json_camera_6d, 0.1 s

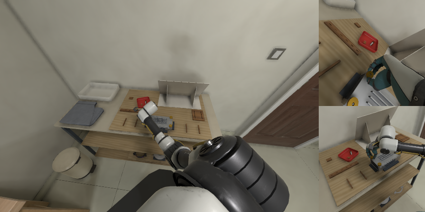R -77 75 881, -1 70 71, -8 -71 70, 15, tips 14 33 123, 24 64 125, 5 61 125, -10 40 58, -21 40 53. Base. Head -39 45. Camera 760, 0 -70 -71
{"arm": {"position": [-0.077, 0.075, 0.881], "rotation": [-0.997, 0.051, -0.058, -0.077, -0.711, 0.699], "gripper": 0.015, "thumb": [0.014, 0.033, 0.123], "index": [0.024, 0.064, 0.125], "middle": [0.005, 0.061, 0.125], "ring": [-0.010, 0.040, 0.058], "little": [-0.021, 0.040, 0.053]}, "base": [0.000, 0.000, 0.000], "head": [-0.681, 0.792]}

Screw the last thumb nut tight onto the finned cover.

{"arm": {"position": [-0.079, 0.074, 0.881], "rotation": [-0.907, -0.298, 0.298, 0.422, -0.646, 0.636], "gripper": 0.000, "thumb": [0.018, 0.054, 0.115], "index": [0.022, 0.051, 0.121], "middle": [0.006, 0.052, 0.120], "ring": [-0.010, 0.041, 0.057], "little": [-0.021, 0.040, 0.052]}, "base": [0.000, 0.000, 0.001], "head": [-0.680, 0.792]}
